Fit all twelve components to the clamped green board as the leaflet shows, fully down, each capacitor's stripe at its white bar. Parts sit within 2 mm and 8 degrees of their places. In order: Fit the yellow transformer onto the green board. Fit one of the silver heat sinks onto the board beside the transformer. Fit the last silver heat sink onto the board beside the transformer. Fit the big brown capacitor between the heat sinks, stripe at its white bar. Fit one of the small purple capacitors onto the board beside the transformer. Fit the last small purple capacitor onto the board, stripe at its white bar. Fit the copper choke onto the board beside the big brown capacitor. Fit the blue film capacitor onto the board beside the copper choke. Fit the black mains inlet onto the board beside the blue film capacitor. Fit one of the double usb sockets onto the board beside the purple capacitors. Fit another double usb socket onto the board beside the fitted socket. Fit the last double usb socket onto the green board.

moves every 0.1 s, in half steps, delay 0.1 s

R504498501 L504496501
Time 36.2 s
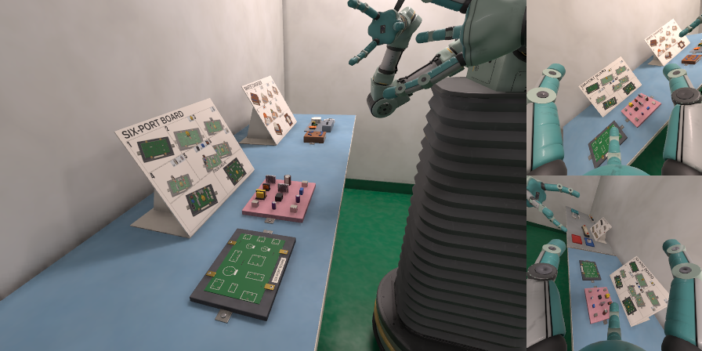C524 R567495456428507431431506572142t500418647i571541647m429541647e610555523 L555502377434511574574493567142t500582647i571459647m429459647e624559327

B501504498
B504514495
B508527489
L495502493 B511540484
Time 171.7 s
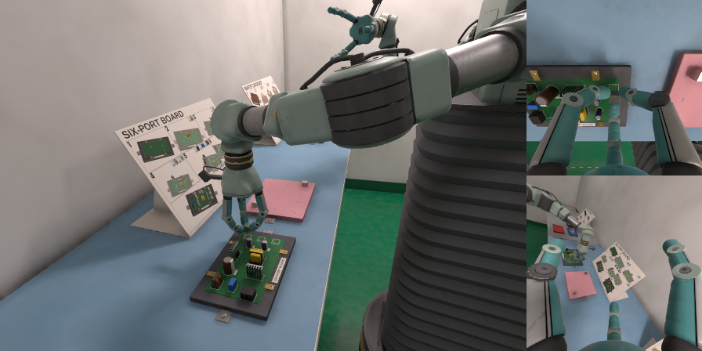C524 R562495495421507439439506579142t500418647i571541647m429541647e636555536 L483593387500600500481500598016t500517646i513492646m486492646e528517335

L504514499
L506510499
hold
hold
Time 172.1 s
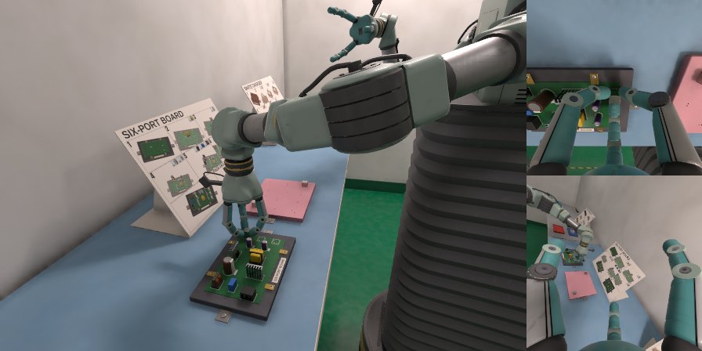C524 R562495495421507439439506579142t500418647i571541647m429541647e636555536 L483596387500600500481500598016t500516646i513492646m487492646e528518335

hold
hold
hold
hold
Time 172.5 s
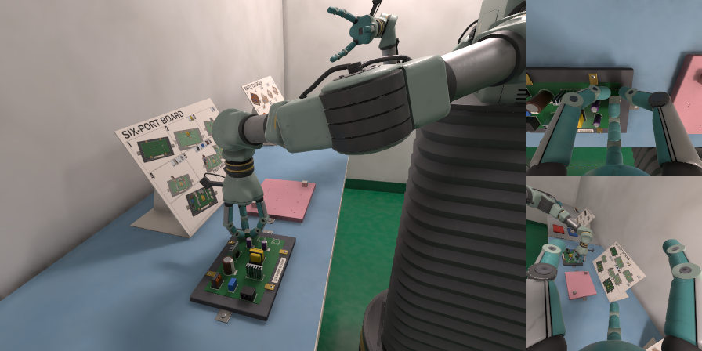C524 R562495495421507439439506579142t500418647i571541647m429541647e636555536 L483597387500600500481500598016t500517646i513492646m486492646e528519335

hold
L504496499
hold
hold
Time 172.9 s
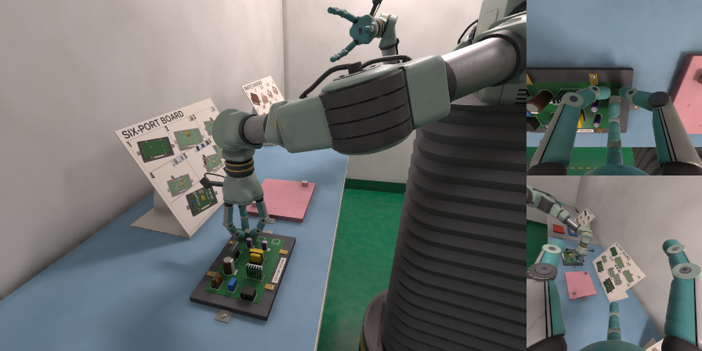C524 R562495495421507439439506579142t500418647i571541647m429541647e636555536 L483597387500600500481500598016t500517646i513492646m486492646e528519335

hold
L502498498t500497498i496502498m503502498
L502500498
L502502498
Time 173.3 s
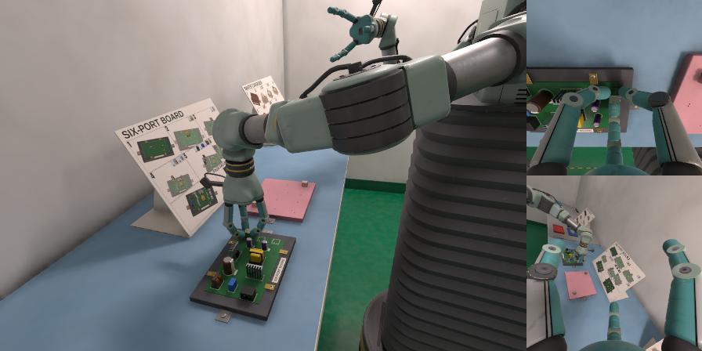C524 R562495495421507439439506579142t500418647i571541647m429541647e636555536 L483597387500600500481500598016t500517646i513492646m486492646e528519335

L502502500t500497499
L502502500
hold
hold
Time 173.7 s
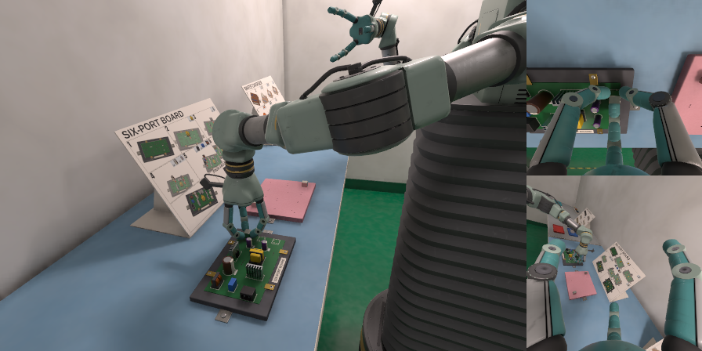C524 R562495495421507439439506579142t500418647i571541647m429541647e636555536 L483597387500600500481500598016t500517646i513492646m486492646e528519335

L504498501i497502498m503502499
L504496501t500499500i499501500m501501500
L504494499t500501500i501500500m499500500
Lt500502500i502499500m498499500
Lt500503500i502499500m497498500
L502496500
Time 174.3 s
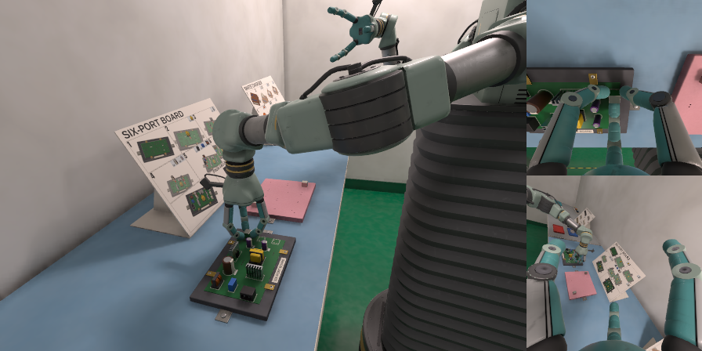C524 R562495495421507439439506579142t500418647i571541647m429541647e636555536 L483597387500600500481500598019t500518646i515492646m486492646e528519335

Li502498500
Li502498500m498499500
Lt500501500
Li502499500
L502494498
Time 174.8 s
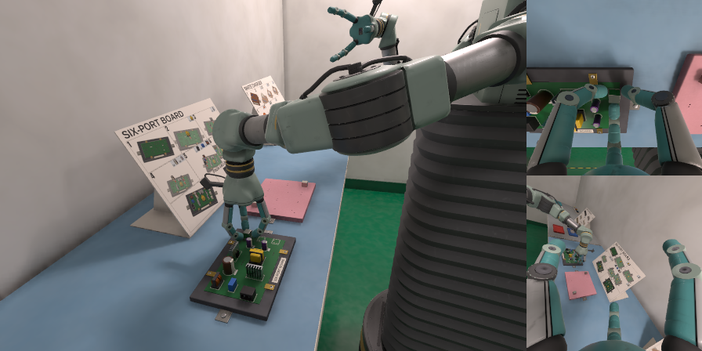C524 R562495495421507439439506579142t500418647i571541647m429541647e636555536 L483597387500600500481500598025t500521646i518490646m482490646e528519335

L502484498
L502472498
L502454500m499500501
L502444500
L503442505500510500500
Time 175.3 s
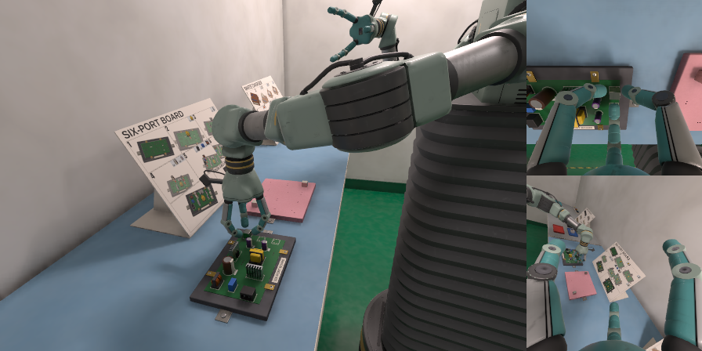C524 R562495495421507439439506579142t500418647i571541647m429541647e636555536 L483594386500600500481500598026t500521646i518489646m482490646e528517335

L504450509500522500500
L506464522500536500500
L508474532500546500500
L508484549500550500500
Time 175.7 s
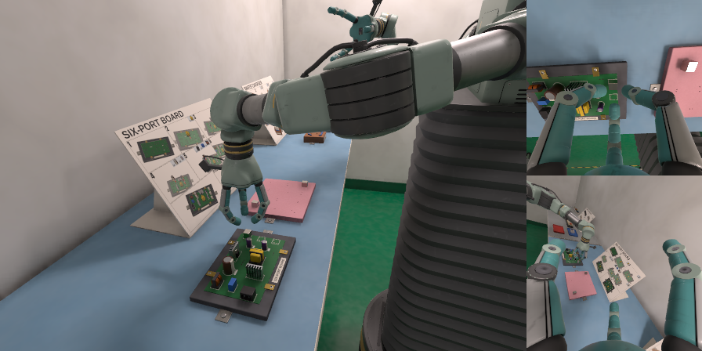C524 R562495495421507439439506579142t500418647i571541647m429541647e636555536 L483587388500600500489500599027t500521646i518489646m481489647e528513334

L510490561500552500500
L511494574500554500500
L512494582500554500500
L513496586500554500500
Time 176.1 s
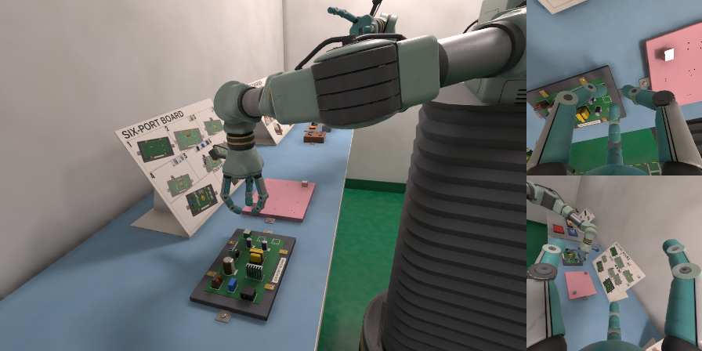C524 R562495495421507439439506579142t500418647i571541647m429541647e636555536 L484585396500600500516500599027t500521646i518489646m481489647e526512340

L515498587500554500500
L513498584500554500500
L513496578500552500500
L511500568500552500500
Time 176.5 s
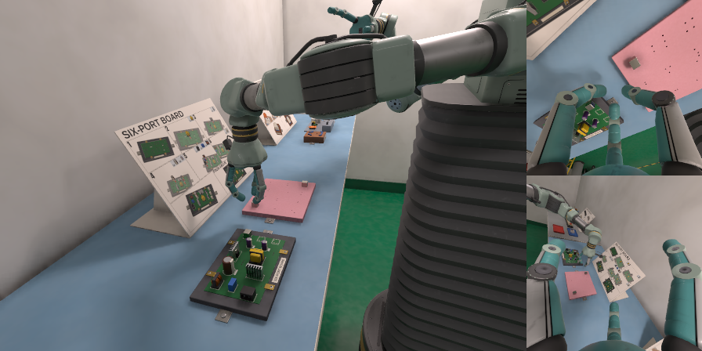C524 R562495495421507439439506579142t500418647i571541647m429541647e636555536 L486585409500600500544500590027t500521646i518489646m481489647e523511350

L511504555500552500500
L508514538502550500500
L507520526502544500500
L505518513500530500500
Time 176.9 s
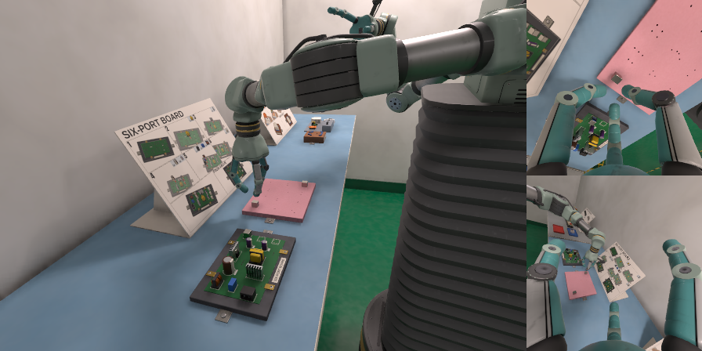C524 R562495495421507439439506579142t500418647i571541647m429541647e636554536 L487586419500600500567500575027t500521646i518489646m481489647e521511359

hold
hold
hold
hold
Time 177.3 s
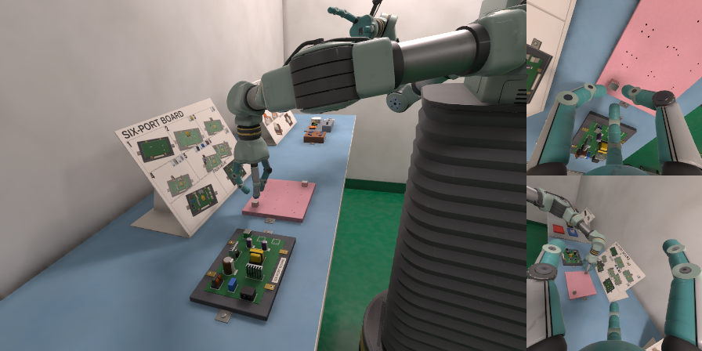C524 R562495495421507439439506579142t500418647i571541647m429541647e636554536 L488588421501600500576500565027t500521646i518489646m481489647e521512361

L502518498
L500538500
L500550500
L500546500502502502500
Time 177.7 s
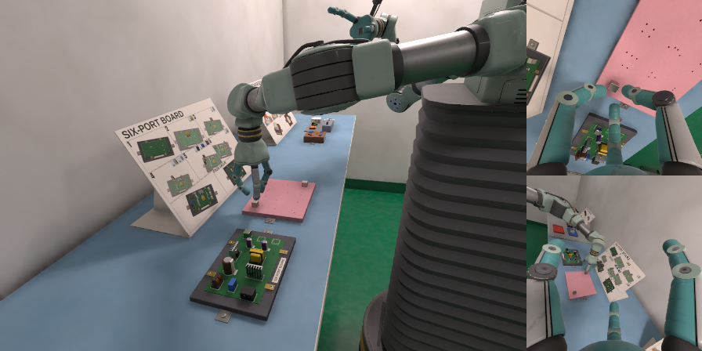C524 R562495495421507439439506579142t500418647i571541647m429541647e636554536 L488590421501600500576500565027t500521646i518489646m481489647e521513361

L502530498
hold
L502504498500500500500
L502500498
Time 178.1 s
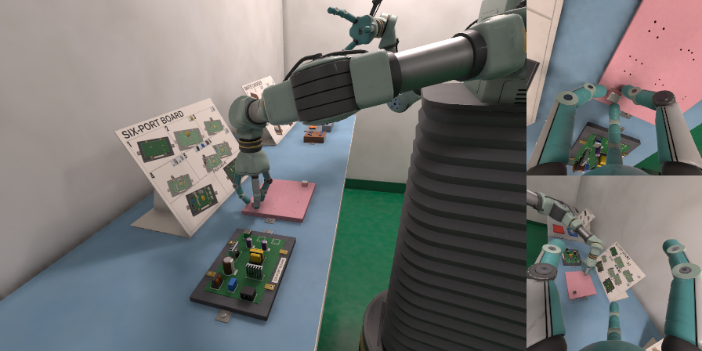C524 R562495495421507439439506579142t500418647i571541647m429541647e636554536 L487597421500600500576500565027t500521646i518489646m481489647e522517362

L502498498
hold
Lt500497501i497502501m505502500
Lt500496501m505503500
Lt500496500i496502500m505503499
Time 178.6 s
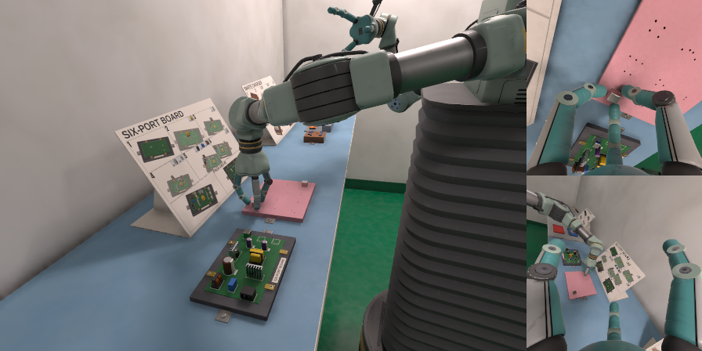C524 R562495495421507439439506579142t500418647i571541647m429541647e636554536 L487597421500600500576500565026t500521646i518489646m482490647e522517362

Lt500494500i495503500m506503500
Lt500494500i495503500m505503500
Lt500500499i495503500m501500500
Lt500497498i497502498m504503497
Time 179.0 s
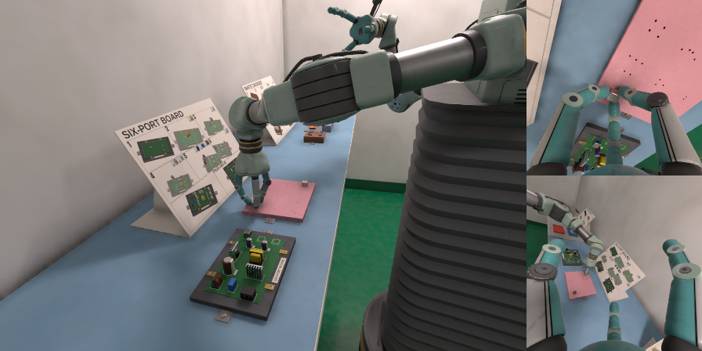C524 R562495495421507439439506579142t500418647i571541647m429541647e636554536 L487597421500600500576500565016t500516648i514492647m487492648e522517362

Lt500493496i493504495m509506494
hold
Li495503497m507506496
Li497501499
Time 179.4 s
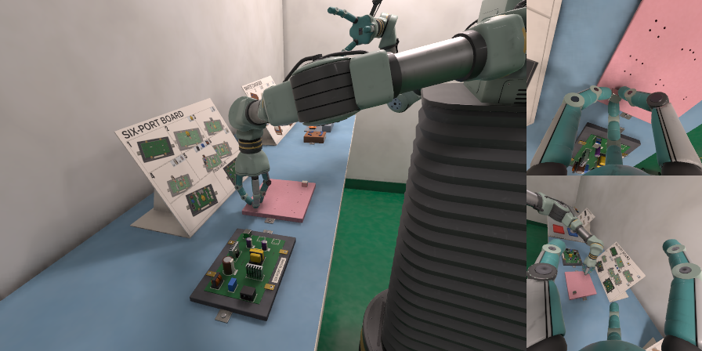C524 R562495495421507439439506579142t500418647i571541647m429541647e636555536 L487597421500600500576500565012t500515646i511494645m488492646e522517362

hold
hold
L502488498
L502476498m505508497
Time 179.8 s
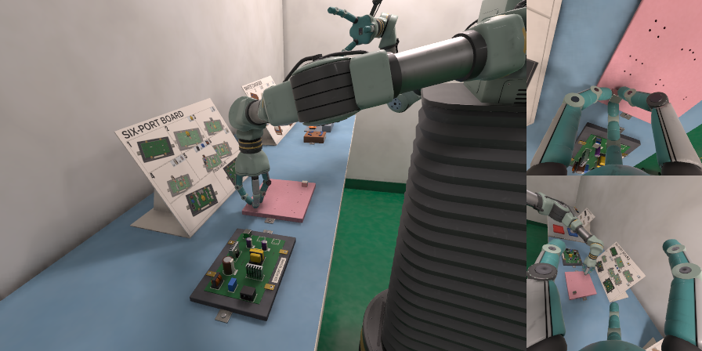C524 R562495495421507439439506579142t500418647i571541647m429541647e636555536 L487597421500600500576500565012t500515646i511494645m488492646e522517362

L502456498
L502440498500498500500
L503440496500484500500
L504448493500468500500
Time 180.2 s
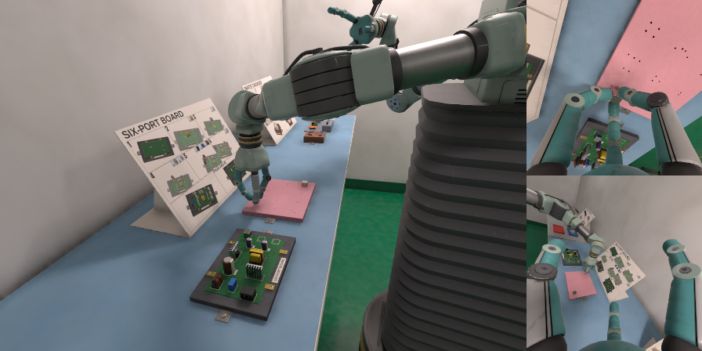C524 R562495495421507439439506579142t500418647i571541647m429541647e636555536 L487592421500600500576500565012t500515646i511494645m488492647e522514361

L503464484500456500500
L505474476500450500500
L505484464500448500500i499501499m506508495
L507490456500446500500
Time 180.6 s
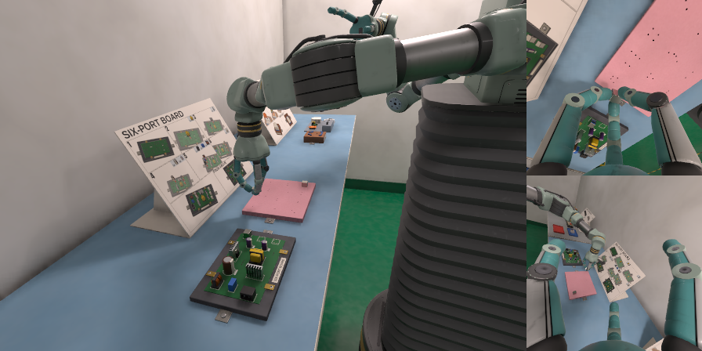C524 R562495495421507439439506579142t500418647i571541647m429541647e636555536 L488586419500600500563500578012t500515646i511494645m488492647e521511359

L508494449500446500500
L508496442500446500500
L508498440500446500500t500495498i499500500m505507497
L509498438500446500500i501499501m504506498e515514446
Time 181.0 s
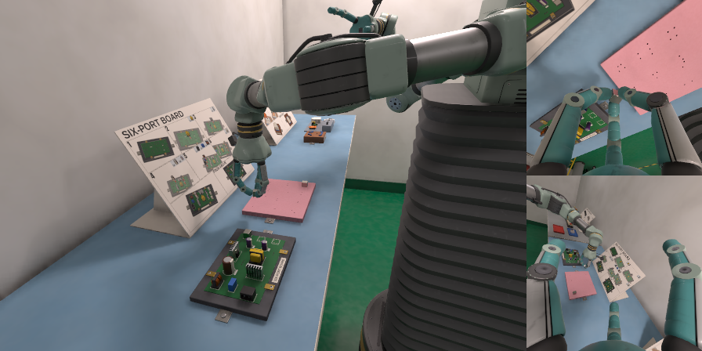C524 R562495495421507439439506579142t500418647i571541647m429541647e636555536 L488585412500600500538500592012t500515646i511494645m488492646e522511352

L509498438500446500500
L509496438500446500500m505506497
L510498439500446500500t500496498i498502498m505505497
L509496438500446500500
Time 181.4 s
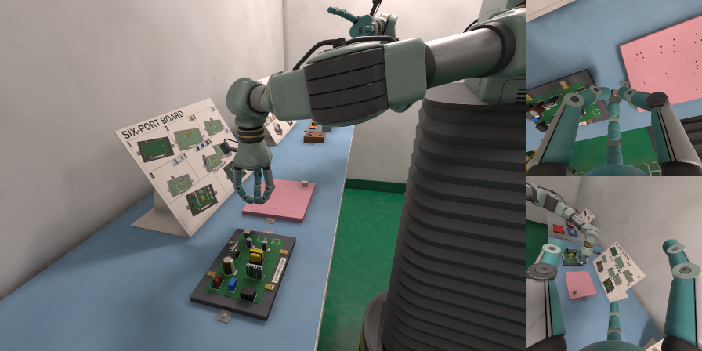C524 R562495495421507439439506579142t500418647i571541647m429541647e636554535 L489585403500600500511500599013t500515647i512493646m487492647e525513343

L510498439500446500500i499501499
L509496438500446500500m504506497
L508498440500446500500
L507498444500446500500t500495498i499500500
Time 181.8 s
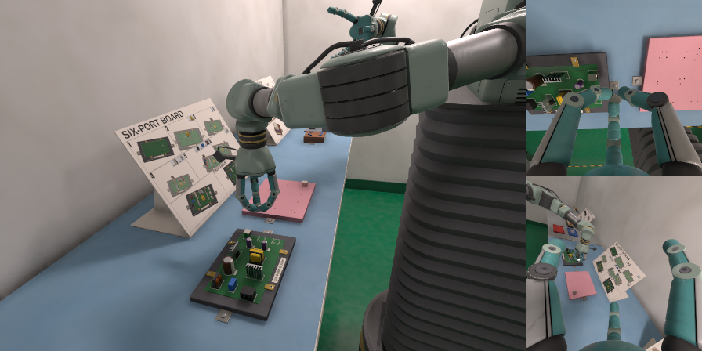C524 R562495495421507439439506579142t500418647i571541647m429541647e636554535 L490585394500600500482500598013t500516646i511494645m488492647e528513335

L508502453500446500500
L508506461500448500500
L506512473500448500500
L504520480500450500500
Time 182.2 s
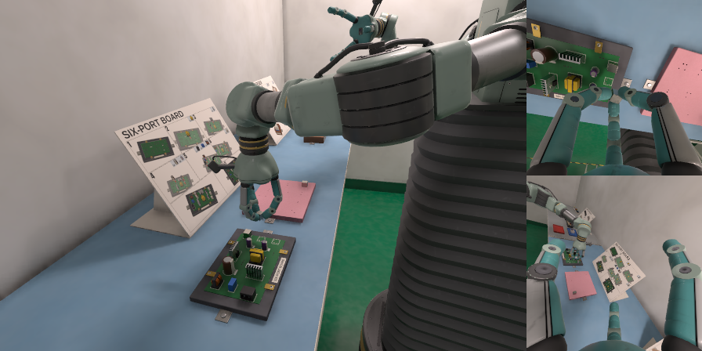C524 R562495495421507439439506579142t500418647i571541647m429541647e636554535 L491585386500600500455500589013t500516647i511493645m488492647e531514328

L504528489500462500500
L503530495
L502524498
hold
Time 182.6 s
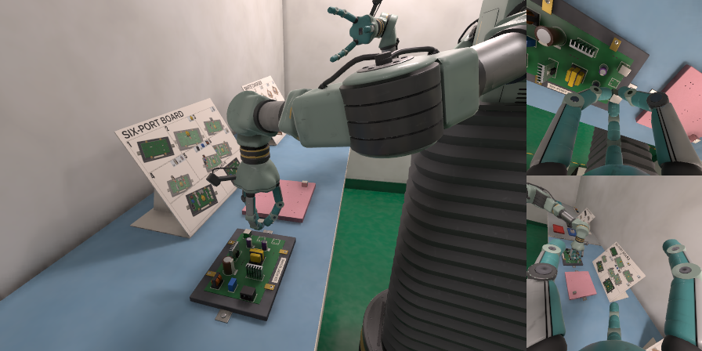C524 R562495495421507439439506579142t500418647i571541647m429541647e636554535 L492589383500600500437500577013t500516646i511493645m488492647e532517327

hold
hold
hold
L500510498
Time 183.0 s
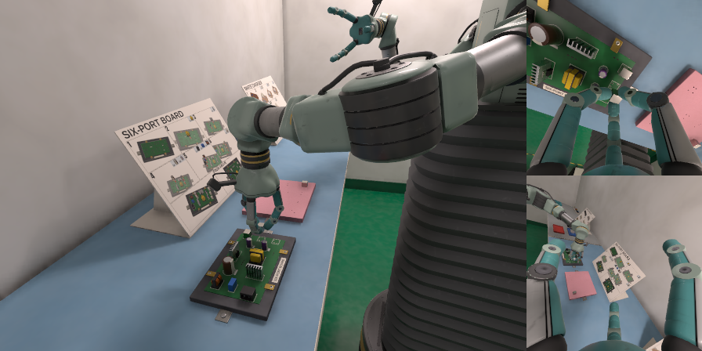C524 R562495495421507439439506579142t500418647i571541647m429541647e636554535 L491591383500600500436500577013t500516646i511493645m488492647e532518327

L498520498500502500500
L498524498
L502520498
L504516499
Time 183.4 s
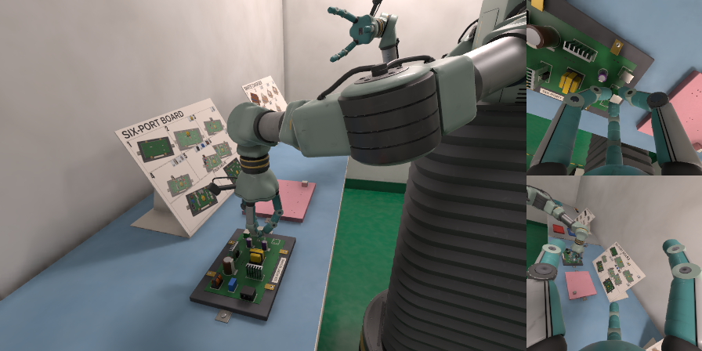C524 R562495495421507439439506579142t500418647i571541647m429541647e636554535 L491594383500600500436500577013t500516646i511493645m488492647e532519327

L506510499
L506506501
hold
hold
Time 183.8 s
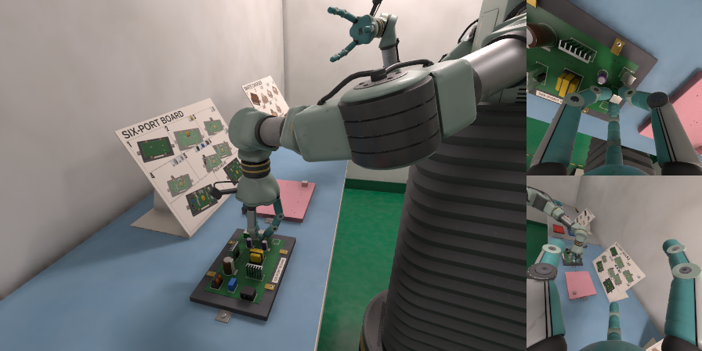C524 R562495495421507439439506579142t500418647i571541647m429541647e636554535 L491596383500600500436500577013t500516646i511493645m488492646e532520328

hold
L502494498
L502490498i497501499m504507497
L500490498500498500500t500494498m505507497
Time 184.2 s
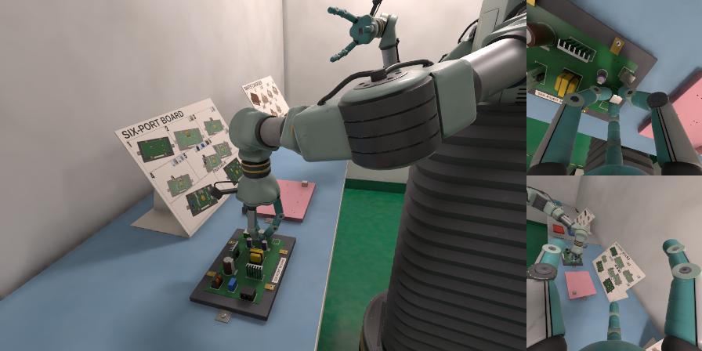C524 R562495495421507439439506579142t500418647i571541647m429541647e636554535 L492596383500600500436500577013t500516647i511493645m488492646e532520328

L500494498t500495498i498501499m504506497
L500500498500496500500m504505498
L500504498
L502504500
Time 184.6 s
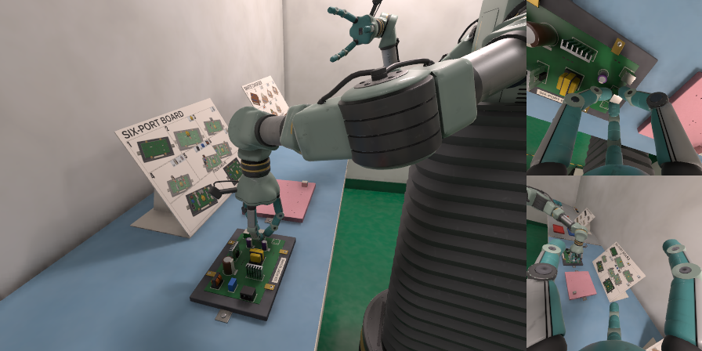C524 R562495495421507439439506579142t500418647i571541647m429541647e636554535 L491596383500600500435500576013t500516647i511493645m487492647e532520328

L502502500
hold
Lt500494498m505507497
Lt500494497i498501499m506507496
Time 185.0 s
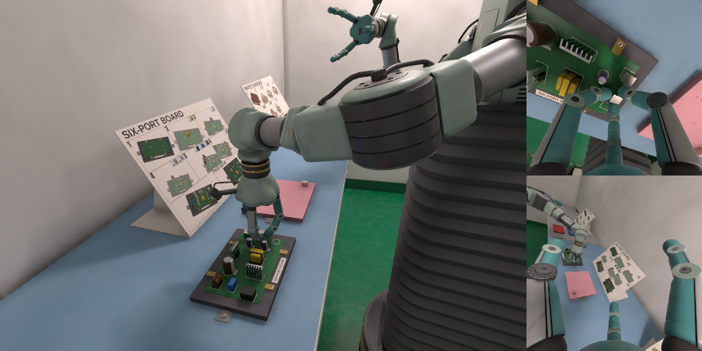C524 R562495495421507439439506579142t500418647i571541647m429541647e636554535 L491596383500600500435500576012t500515647i510493645m487492647e532520328

Li497502499
hold
L502496500
L502492500
L502492500500502502500
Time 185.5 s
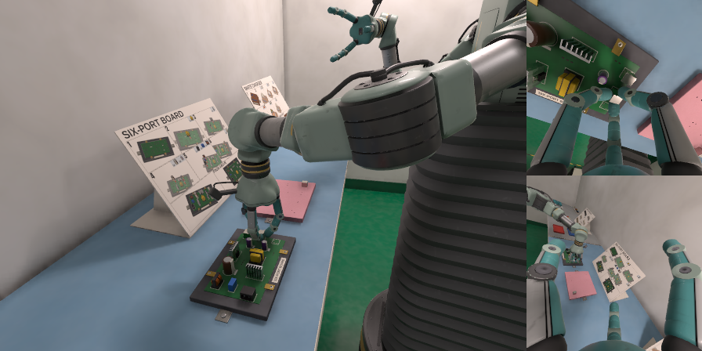C524 R562495495421507439439506579142t500418647i571541647m429541647e636554535 L491596383500600500435500576012t500515646i510494645m488492647e532520328

hold
L502498498
L502502498
L502504498
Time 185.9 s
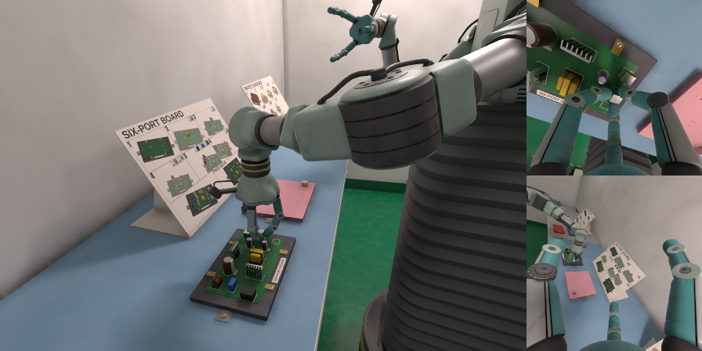C524 R562495495421507439439506579142t500418647i571541647m429541647e636554535 L491596383500600500435500576012t500515646i510494645m488492647e532520327

hold
hold
L502496500
L502492500
hold
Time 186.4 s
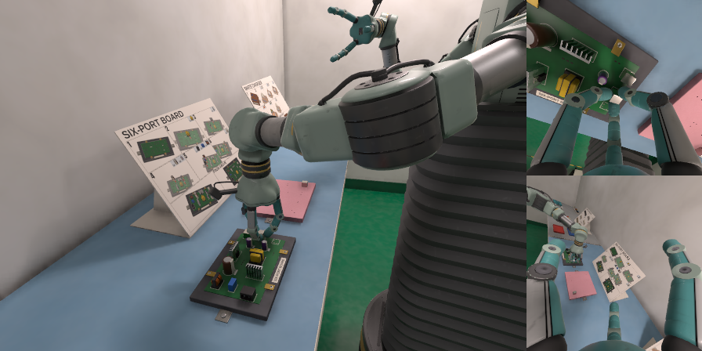C524 R562495495421507439439506579142t500418647i571541647m429541647e636554535 L491596383499600500436500576012t500515646i510494645m488492647e532520328

L502492498500502500500
L502498498
L502504498
hold
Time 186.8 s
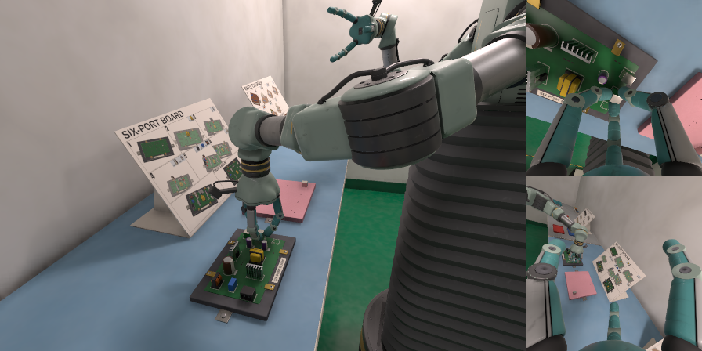C524 R562495495421507439439506579142t500418647i571541647m429541647e636554535 L491596383500600500436500577012t500515646i510494645m488492647e532520327

hold
hold
L502496500
L504492501
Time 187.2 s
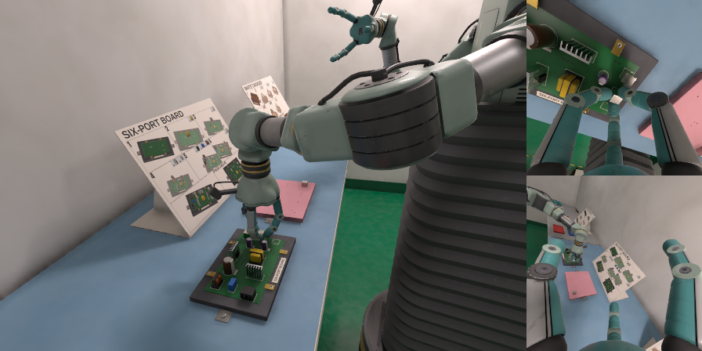C524 R562495495421507439439506579142t500418647i571541647m429541647e636554535 L491596383500600500436500577012t500515646i510494645m488492646e532520328

hold
hold
L504498501
L504504501
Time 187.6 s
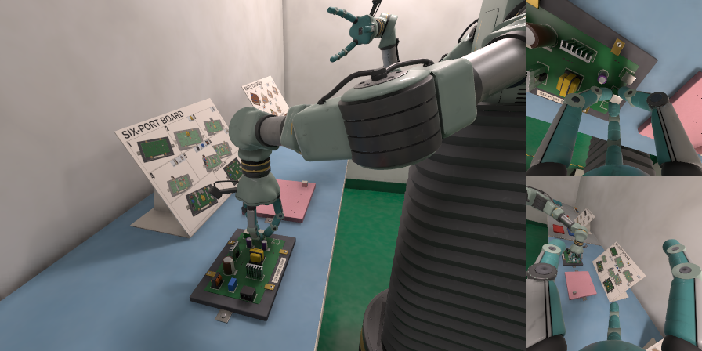C524 R562495495421507439439506579142t500418647i571541647m429541647e636554535 L491596383500600500436500577012t500515646i510494645m488492647e532520327

hold
hold
hold
L502496498
L502492498
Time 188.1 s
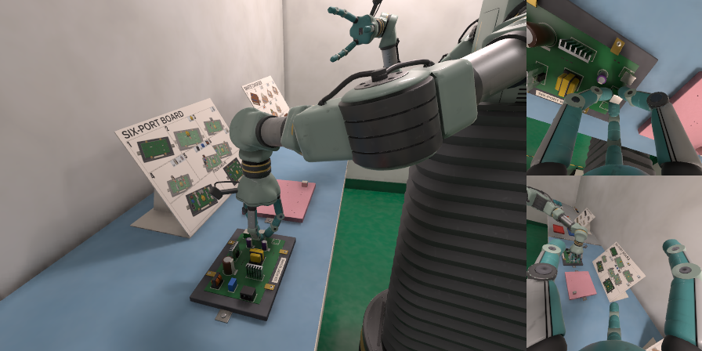C524 R562495495421507439439506579142t500418647i571541647m429541647e636554535 L492596383500600500436500577012t500515646i510494645m488492646e532520328

L500492498500498500500
L500492500500494500500
L500498500
L502504500
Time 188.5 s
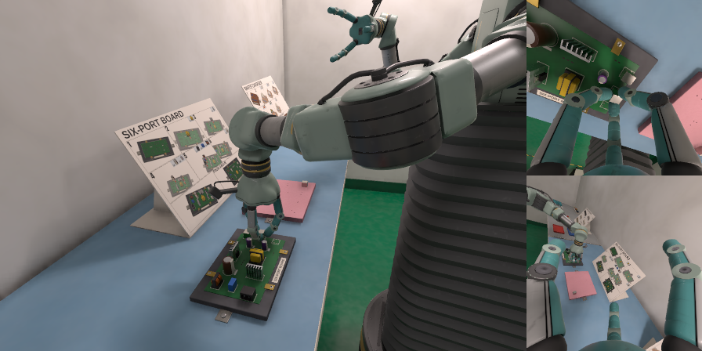C524 R562495495421507439439506579142t500418647i571541647m429541647e636554535 L491596383500600500436500576012t500515646i510494645m488492647e532520327

hold
hold
hold
L502496500
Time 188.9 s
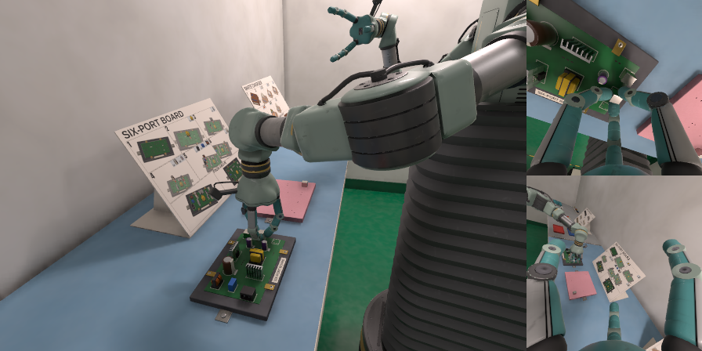C524 R562495495421507439439506579142t500418647i571541647m429541647e636554535 L491596383500600500434500575012t500515646i510494645m488492646e532520328

L502492500
hold
hold
L502498500
L502502500
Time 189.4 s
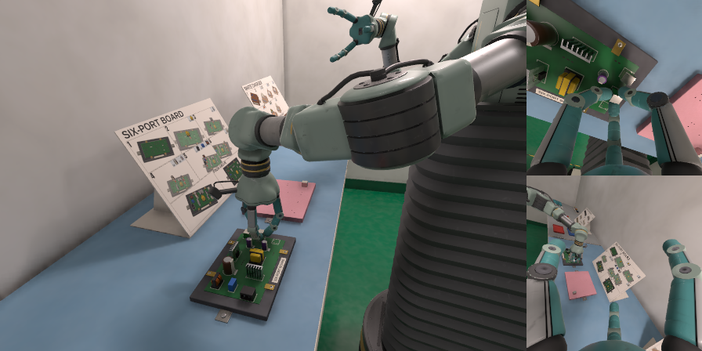C524 R562495495421507439439506579142t500418647i571541647m429541647e636554535 L491596383500600500434500575012t500515646i510494645m488492647e532520328

L502504500
hold
Li498502499
hold
